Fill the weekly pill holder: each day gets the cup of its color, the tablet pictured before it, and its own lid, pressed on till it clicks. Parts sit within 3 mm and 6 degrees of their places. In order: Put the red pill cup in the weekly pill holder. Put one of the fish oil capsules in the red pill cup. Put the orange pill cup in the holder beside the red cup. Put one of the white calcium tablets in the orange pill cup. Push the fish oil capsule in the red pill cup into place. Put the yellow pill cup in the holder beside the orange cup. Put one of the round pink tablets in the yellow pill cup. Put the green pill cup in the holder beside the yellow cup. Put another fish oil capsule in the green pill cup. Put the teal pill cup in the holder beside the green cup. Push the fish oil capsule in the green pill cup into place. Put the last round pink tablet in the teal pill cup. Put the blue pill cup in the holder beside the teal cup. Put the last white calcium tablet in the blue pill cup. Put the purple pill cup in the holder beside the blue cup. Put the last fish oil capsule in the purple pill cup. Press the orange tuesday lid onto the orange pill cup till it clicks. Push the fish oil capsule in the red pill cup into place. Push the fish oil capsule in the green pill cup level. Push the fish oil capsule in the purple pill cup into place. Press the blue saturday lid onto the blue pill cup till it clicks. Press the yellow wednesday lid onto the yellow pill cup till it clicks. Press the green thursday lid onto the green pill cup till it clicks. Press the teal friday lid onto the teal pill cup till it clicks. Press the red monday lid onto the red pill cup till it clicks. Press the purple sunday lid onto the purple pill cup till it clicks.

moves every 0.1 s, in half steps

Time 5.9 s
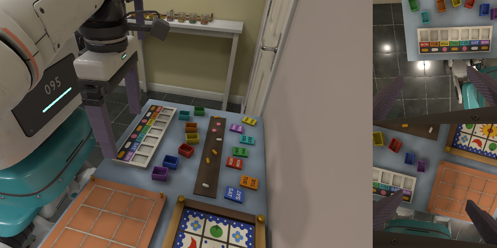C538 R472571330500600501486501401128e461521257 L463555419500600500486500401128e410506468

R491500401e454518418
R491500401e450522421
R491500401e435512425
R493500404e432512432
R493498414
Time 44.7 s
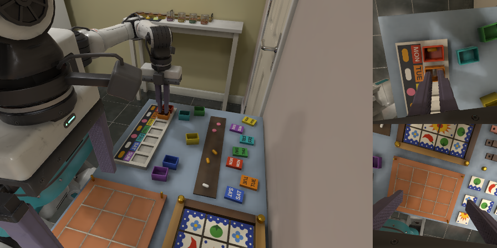C538 R469571290500600500486500401128e435529228 L484614413500600500599500488012e452558481

L491500491500412500500
L489502490500406500500
L489502490500410500500
L491504491500422500500
L495504495500452500500
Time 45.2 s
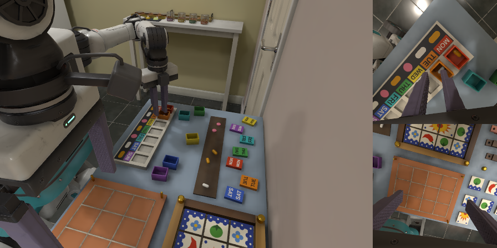C538 R469571290500600500486500401128e435529228 L481615411500600500576500564024e454558480

hold
hold
hold
hold
hold
L500510500
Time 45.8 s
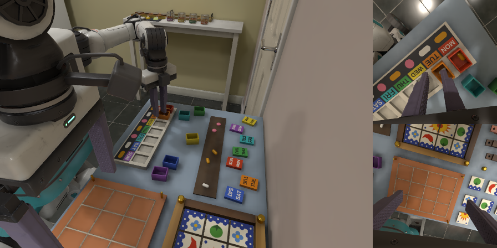C538 R469571290500600500486500401128e435529228 L481615411500600500572500570024e454558480

L500520500498504500500
L498522502498526502500
L495518505500546500500
L497512504500530500500e493496505
L500508500500502500500
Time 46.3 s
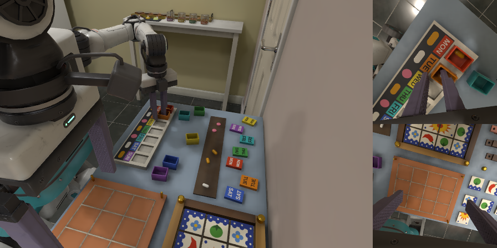C538 R469571290500600500486500401128e435529228 L480620411500600500585500553024e452559481

L505504497500472500500
L505504495500446500500
L507504493500432500500
L509504493500424502500
L511504494500420502500
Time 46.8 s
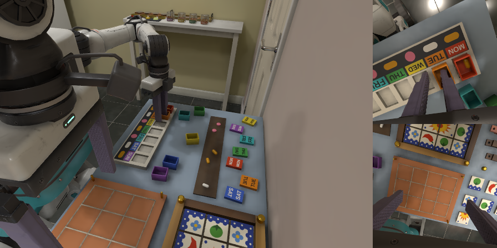C538 R469571290500600500486500401128e435529228 L482620410500600500551500586024e455559480

L511504496500420500500
L511504498500420500500
L512504500500420500500e504494501
L512504502500424500500
L510504502500432500500
